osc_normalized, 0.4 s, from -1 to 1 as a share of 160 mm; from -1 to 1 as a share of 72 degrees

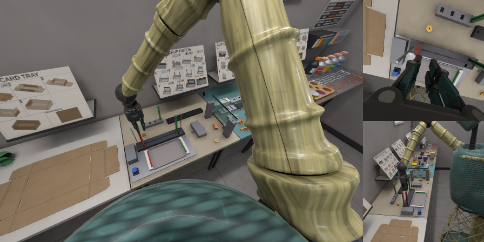R 603 136 220, 0 -1 -100, 23 -97 1, 20. Base. Head -11 48. Camera 125 -14 761, 66 -13 -74, -19 -98 0

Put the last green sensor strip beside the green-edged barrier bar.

[0.635, -0.365, 0.026, 0.000, 0.000, 0.000, 0.50, 0.000, 0.000, 0.000, 0.000, 0.000]
